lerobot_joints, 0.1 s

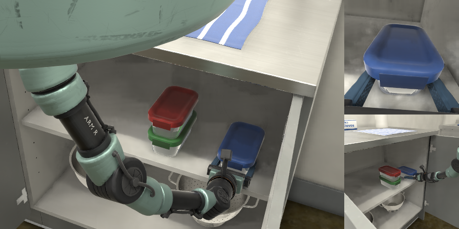R joints -90 -22 105 47 141 -34 51, 514 -252 542, 96 0 -27, 0 -100 0, 77. Torso joints 456. Camera -431 -406 1376, 76 28 -59, 38 -93 5
{"j1.pos": -90.3, "j2.pos": -22.0, "j3.pos": 105.3, "j4.pos": 46.6, "j5.pos": 141.1, "j6.pos": -33.9, "j7.pos": 51.0, "grip.pos": 96, "t1.pos": 456.0}

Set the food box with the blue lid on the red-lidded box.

{"j1.pos": -86.5, "j2.pos": -21.9, "j3.pos": 102.1, "j4.pos": 50.0, "j5.pos": 138.7, "j6.pos": -32.5, "j7.pos": 53.8, "grip.pos": 84, "t1.pos": 456.1}
